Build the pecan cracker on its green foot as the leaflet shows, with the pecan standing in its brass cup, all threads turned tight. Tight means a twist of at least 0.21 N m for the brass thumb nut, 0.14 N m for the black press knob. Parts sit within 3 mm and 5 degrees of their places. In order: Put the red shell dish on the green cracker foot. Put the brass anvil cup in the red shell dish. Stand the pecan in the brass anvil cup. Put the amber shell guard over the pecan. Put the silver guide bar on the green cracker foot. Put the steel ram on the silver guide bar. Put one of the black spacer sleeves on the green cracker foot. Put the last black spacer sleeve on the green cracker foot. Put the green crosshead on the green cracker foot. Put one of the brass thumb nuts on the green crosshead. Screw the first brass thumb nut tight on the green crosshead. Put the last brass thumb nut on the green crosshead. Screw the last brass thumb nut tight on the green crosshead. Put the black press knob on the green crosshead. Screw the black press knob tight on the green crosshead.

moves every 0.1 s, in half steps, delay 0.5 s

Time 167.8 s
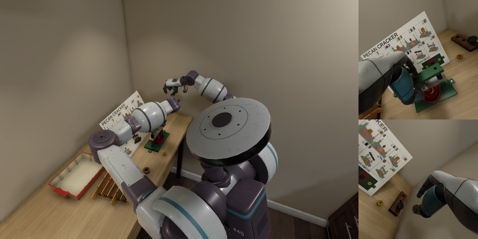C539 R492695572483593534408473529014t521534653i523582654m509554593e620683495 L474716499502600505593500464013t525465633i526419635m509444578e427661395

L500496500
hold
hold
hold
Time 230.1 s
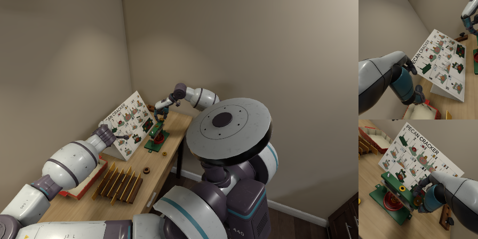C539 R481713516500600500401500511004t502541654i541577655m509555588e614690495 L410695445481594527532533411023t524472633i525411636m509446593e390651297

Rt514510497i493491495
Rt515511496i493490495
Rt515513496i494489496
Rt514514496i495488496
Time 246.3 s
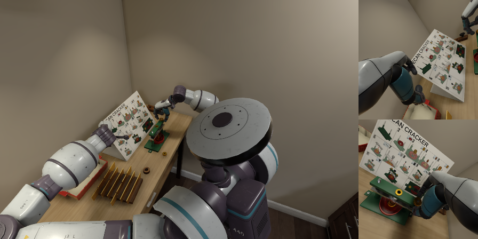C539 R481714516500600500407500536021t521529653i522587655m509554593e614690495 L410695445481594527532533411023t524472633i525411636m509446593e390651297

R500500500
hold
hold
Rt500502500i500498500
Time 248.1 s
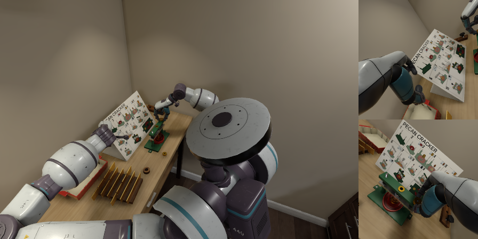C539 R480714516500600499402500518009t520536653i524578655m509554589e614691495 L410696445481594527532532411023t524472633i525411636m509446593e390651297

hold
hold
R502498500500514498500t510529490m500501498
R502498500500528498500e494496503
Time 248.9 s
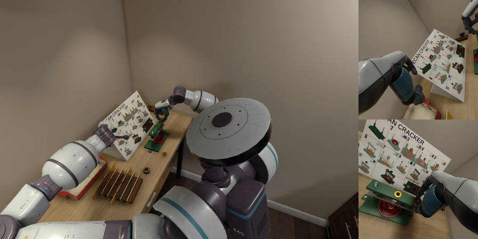C539 R480714516499600499412500548009t517537653i525578655m509554580e614691494 L410696445481594527532533411023t524472633i525411636m509446593e390651297

hold
hold
Rt505515496i501486496
Rt500501500i500499500
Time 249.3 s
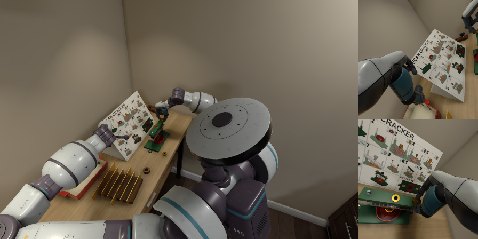C539 R481714517499600500424500566009t518537653i525578655m509556579e613691495 L410696445481594527532532411023t524472633i525411636m509446593e390651297

Rt500499500i500501500
hold
Rt501500500i500500499
Rt501500500i500500499
Rt502496500i500504500m500500501
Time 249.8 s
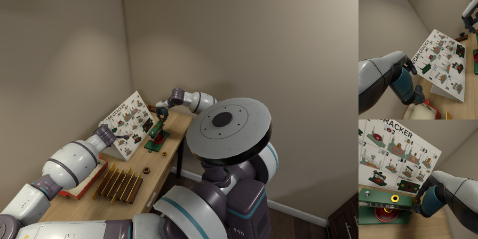C539 R481714517500600500425500567010t519537653i525578655m509556578e612691495 L410696445481594527532532411023t524472633i525411636m509446593e390651297

Rt503493500i499507500m500499506
Rt503494500m500500507
Rt502498500i499503500m500500507
Ri499500500m500500507
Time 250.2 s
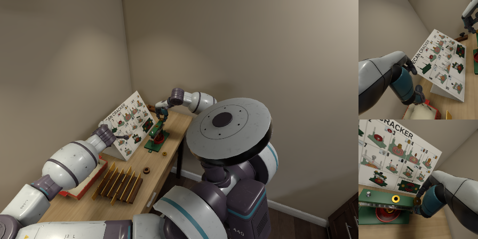C539 R481714516500600500425500566013t518535653i524581655m509556578e612692495 L410695445481594527532533411023t524472633i525411636m509446593e390651297

Rm500499506
Rm500499505
hold
hold
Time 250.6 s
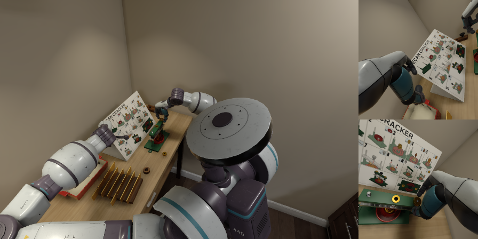C539 R481714516500600500425500566023t521528653i523588655m509555584e611692495 L410696445481594527532533411023t524472633i525411636m509446593e390651297

R500500500500488500500m499500501
R500500500500474500500
R500500500498468502500
R500500500498466502500
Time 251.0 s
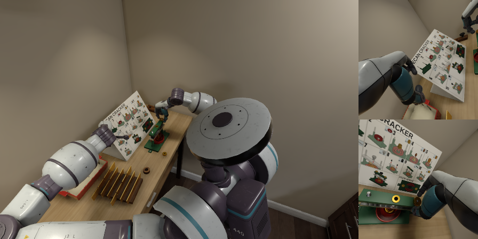C539 R481714516500600500425500566021t521529653i522587655m509554591e612692495 L410696445481594527532533411023t524472633i525411636m509446593e390651297

R500500500500464500500
R500500502500462500500
R498500502498462502500
R498498500498464502500
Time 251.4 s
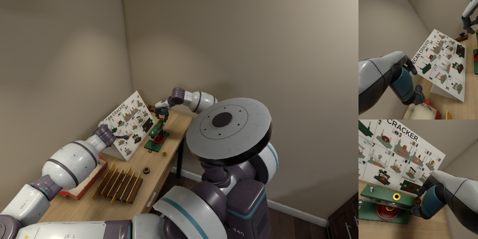C539 R481714516500600500417500557021t521529653i522587655m508554593e613691495 L410696445481594527532533411023t524472633i525411636m509446593e390651297

R500500500500470500500
R500500502500478500500
R500500500498488500500
hold
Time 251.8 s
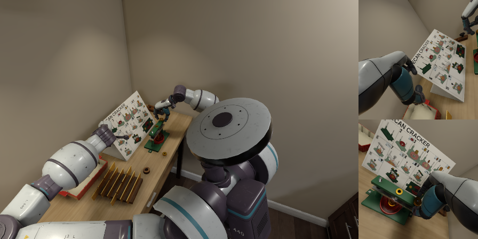C539 R481714516500600500406500535021t521529653i522587655m508554593e615690495 L410695445481594527532533411023t524472633i525411636m509446593e390651297

R500500500500498500500
hold
hold
R500500500500502500500t500501500i500498500
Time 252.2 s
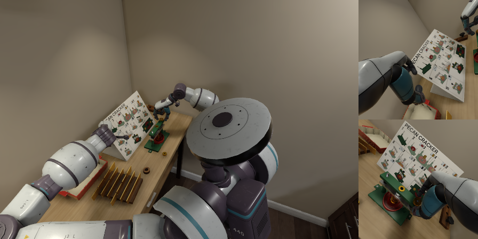C539 R480714516500600500401500512021t521529653i522587655m508554593e614690495 L410696445481594527532533411023t524472633i525411636m509446593e390651297

Rt500504500i500495500
R502502498500502500500t500508500i501492500
Rt500510500i501490500
R500500500t500509500i501495500
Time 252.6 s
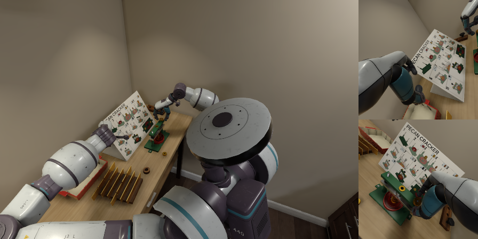C539 R481714516500600499401500510021t521529653i522587655m508554593e613690495 L410695445481594527532533411023t524472633i525411636m509446593e390651297

Rt501502499i501494498
Rt501513495i502483494m501500497
R500500500500502500500t502524491i504473490m501499496
R500498500500514500500t503527490i505472489
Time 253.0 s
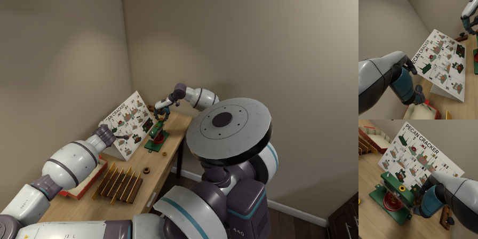C539 R481714516500600499401500512013t521534653i523582655m508554593e614690495 L410696445481594527532533411023t524472633i525411636m509446593e390651297

R502498500500526500500t503528491i505472490m500500496
R502498500500532500500m500500496
R500498500502534500500m500500496
R502498500502534500500m500500496e500492502
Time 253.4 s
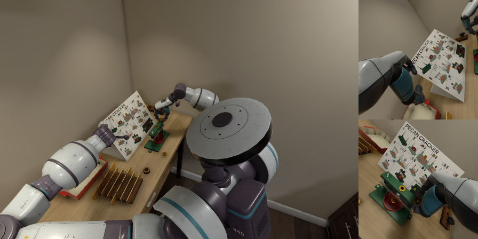C539 R480714516500600499401500512010t522536653i523580654m509554591e614690495 L410696445481594527532533411023t524472633i525411636m509446593e390651297

R502498502500532500500
R502498502500520500500t509528491m500500496
hold
Rt511528491m500501497
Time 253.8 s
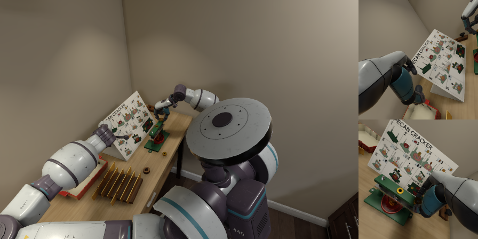C539 R480714516500600499405500531009t519537652i525578654m509554586e615690495 L410695445481594527532533411023t524472633i525411636m509446593e390651297

hold
R502498502500504498500
R502498502500516498500t512528490m500501499
R502498500500526500500
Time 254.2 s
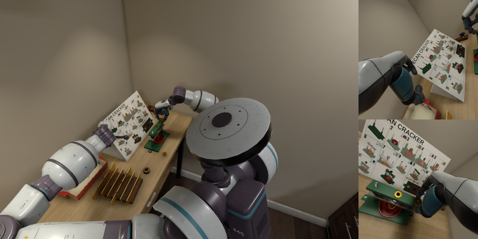C539 R480714516499600499412500547008t516537652i525578654m509554582e615690495 L410696445481594527532533411023t524472633i525411636m509446593e390651297

R502498500500532500500
R502498500502532500500
R502498500502520498500t514528490
R502498500500508498500
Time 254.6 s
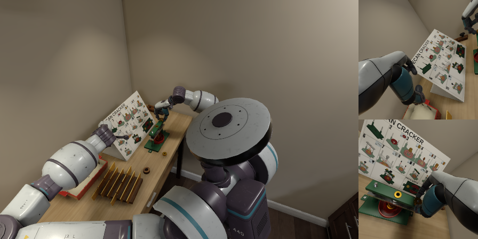C539 R480714516500600499413500549009t516537652i525578654m509555580e614690495 L410696445481594527532533411023t524472633i525411636m509446593e390651297

hold
hold
Rt508515496i501486496
Rt499500500i500499500
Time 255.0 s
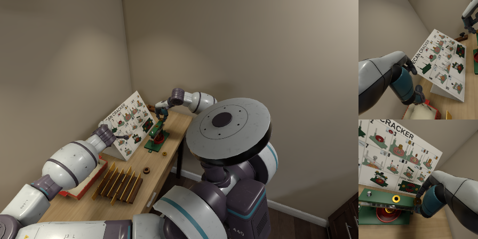C539 R480714516499600500425499567009t516537652i525578654m509556579e612691495 L410696445481594527532532411023t524472633i525411636m509446593e390651297

Ri500501500
Rt500499500
Ri500500499
Rt501499500i500500499
Rt501495500i499504500m500500501
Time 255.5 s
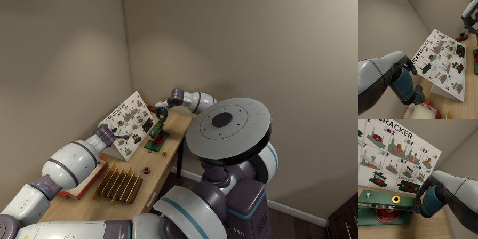C539 R481714516499600500426500567010t517536652i526578655m509556579e612692495 L410696445481594527532533411023t524472633i525411636m509446593e390651297

R500500498t503494500i498506500m500499506
Rt503495500i497506500m500498509
Rt503498501i498503500m500498509
Rt502500501i499500500m499500507
Rm499501505
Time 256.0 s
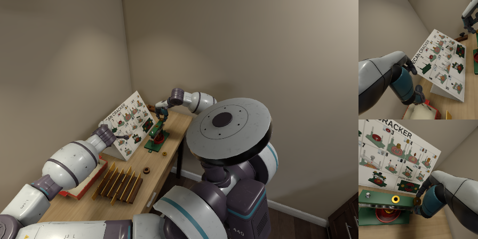C539 R481714516500600500427500568013t516535652i525581654m509556579e612691495 L410696445481594527532533411023t524472633i525411636m509446593e390651297

Rt501500500m500500503
Rm500500502
hold
R500488500m500501501
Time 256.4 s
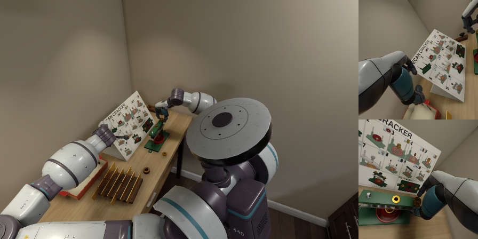C539 R481714516500600500427500568021t520529653i523588655m509553588e611691495 L410696445481594527532533411023t524472633i525411636m509446593e390651297

R500468500
R501458490500496500500t500499500i499501500
R504458474502492500500
R508470461504484502500t501499500
R511488449506474503500
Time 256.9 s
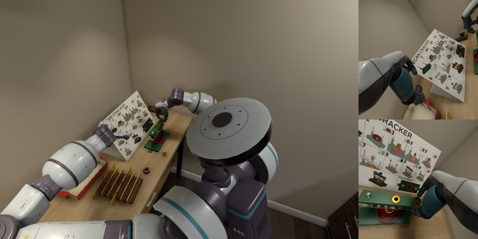C539 R481714516500600500427500568021t521529653i523587655m508554592e611691495 L410696445481594527532533411023t524472633i525411636m509446593e390651297

R512502441506466503500
R512508435504464504500
R512512431504464504500e541486490
R513514429504466502500
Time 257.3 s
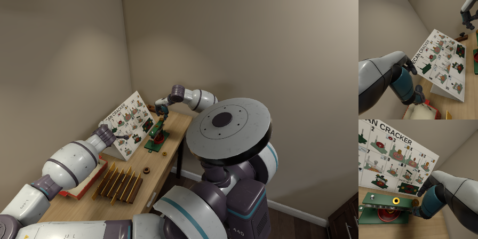C539 R481706513500600500425500566022t521528653i522588655m509554593e611689496 L410696445481594527532533411023t524472633i525411636m509446593e390651297

R512514431500466500500
R512516435496464496500
R510520441494464495500
R509526447493466493500
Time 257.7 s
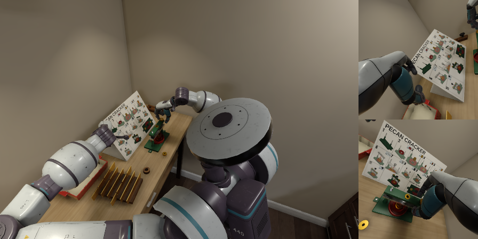C539 R483705501497600505412495547023t522528653i522588655m509554593e618688494 L410695445481594527532533411023t524472633i525411636m509446593e390651297

R508534453493466493500
R506540458495468493500
R506552460494476495500
R505570462496488498500
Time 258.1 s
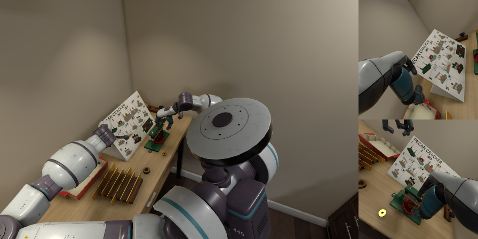C539 R486708486496600506403495522023t522528653i522588655m509554593e623686493 L410695445481594527532533411023t524472633i525411636m509446593e390651297

R505584468
R504588478
R503576488
R503552494
